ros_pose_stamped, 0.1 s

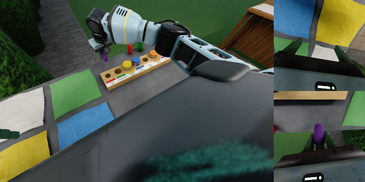R 699 -106 896, 31 8 -95, -22 97 1, 34. L 379 331 984, 0 0 -100, 1 100 0, 110. Base. Head -31 61. Camera 173 -34 1285, 42 -25 -87, -52 -85 0
right_pose: {position: {x: 0.6986, y: -0.1057, z: 0.8958}, orientation: {x: -0.110, y: 0.981, z: 0.023, w: 0.158}}
right_gripper: {position: 0.0339}
left_pose: {position: {x: 0.3793, y: 0.3309, z: 0.9837}, orientation: {x: 0.003, y: 1.000, z: 0.000, w: 0.002}}
left_gripper: {position: 0.1100}
base: {forward: 0.0000, left: 0.0000, turn_left: 0.000}
head: {pan: -0.546, tilt: 1.061}

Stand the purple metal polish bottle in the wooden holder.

right_pose: {position: {x: 0.6938, y: -0.1213, z: 0.9359}, orientation: {x: -0.097, y: 0.983, z: 0.018, w: 0.156}}
right_gripper: {position: 0.0287}
left_pose: {position: {x: 0.3793, y: 0.3309, z: 0.9839}, orientation: {x: 0.003, y: 1.000, z: 0.000, w: 0.002}}
base: {forward: -0.0001, left: 0.0000, turn_left: 0.000}
